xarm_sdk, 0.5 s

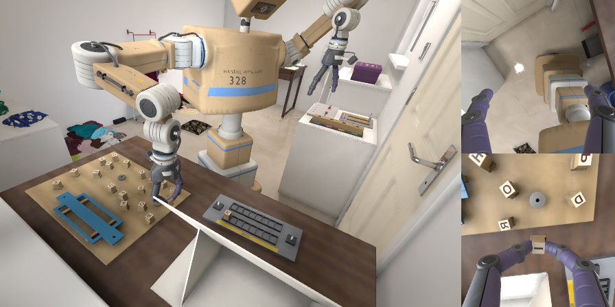R 336 -441 814, 0 0 -100, -29 96 0, 11, tips 0 -14 145, 0 14 145. L 309 200 1090, 0 0 -100, 0 -100 0, 126, tips 0 75 146, 0 -74 147. Base. Camera 802 -574 1292, -68 50 -54, 54 84 10
right.set_servo_cartesian([335.6, -440.6, 814.1, 179.8, -0.1, -163.4])
right.set_gripper_position(74)
right.move_thumb(0.0, -13.5, 144.6)
right.move_index(0.0, 14.0, 145.2)
left.set_servo_cartesian([308.6, 200.4, 1089.7, -179.8, 0.0, -0.1])
left.set_gripper_position(850)
left.move_thumb(0.0, 74.6, 146.0)
left.move_index(0.0, -74.0, 146.6)
base.move(0.0, 0.0, 0.0)

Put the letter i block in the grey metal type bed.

right.set_servo_cartesian([423.1, -322.5, 814.5, 179.9, 0.1, -153.9])
right.set_gripper_position(0)
right.move_thumb(0.0, 14.4, 128.5)
right.move_index(0.0, -25.9, 119.1)
left.set_servo_cartesian([308.5, 200.5, 1089.6, -180.0, -0.1, 0.0])
